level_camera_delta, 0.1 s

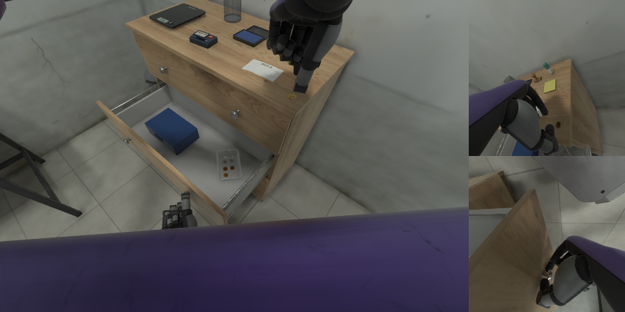R -209 745 301, -12 -29 95, -28 93 25, 10, tips 29 57 195, 30 109 197, 11 79 109, -18 75 98, -39 73 89. L 172 313 460, -3 100 -1, -10 -1 -99, 16, tips 29 -52 196, 30 -112 198, 11 -76 130, -17 -70 116, -37 -68 104. Camera 1227, 0 84 55, 100 0 0

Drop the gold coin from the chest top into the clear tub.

R499500499500500500490t502516495i503484493m500500500r500501500l501500500 L498500502501500497501t500500500i500500500m500500500r500500500l501500500
